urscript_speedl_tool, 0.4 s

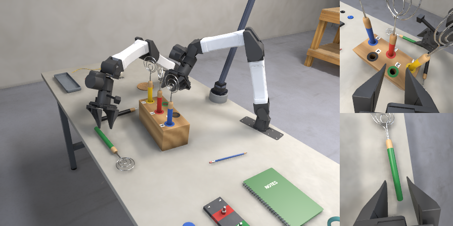R -231 619 862, -11 86 -50, -73 -41 -54, 51. L 17 493 992, -46 64 -62, -80 0 60, 50. Camera 676, 3 53 85, 100 -5 0

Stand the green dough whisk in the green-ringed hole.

speedl(in_tool([-0.007, -0.006, 0.029, 0.01, 0.00, 0.00]), a=5) # right
rq_move(83) # right
speedl(in_tool([0.000, -0.001, 0.000, 0.00, 0.00, 0.00]), a=5) # left
rq_move(86) # left
